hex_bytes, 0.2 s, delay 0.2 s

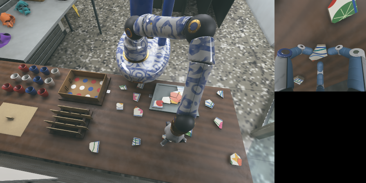R 170 736 167, -2 100 0, 15 0 -99, 44, tips 0 -30 132, 26 15 132, -26 15 133. Base. Camera 753, 0 85 53, 100 0 0

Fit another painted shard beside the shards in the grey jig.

8047FE807800800800B0A800800800800800800800800800800800800
